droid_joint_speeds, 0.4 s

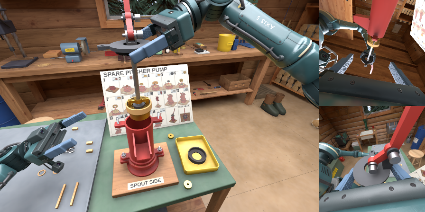R joints 97 40 -67 90 -41 67 -44, 453 -25 430, -11 90 -42, 99 13 3, 91. L joints 26 41 -28 88 -18 70 -93, 458 150 226, 0 -91 42, 100 -1 -2, 104. Torso joints 412. Base. Head -11 34. Camera 117 -18 508, 81 -16 -57, -20 -98 0

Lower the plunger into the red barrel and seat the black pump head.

[-0.08, 0.04, -0.01, 0.06, -0.02, -0.04, -0.05, 0.26, 0.01, -0.01, 0.00, -0.02, -0.02, 0.01, -0.02, 0.05, 0.000, 0.000, 0.000, 0.000, 0.00, 0.00]
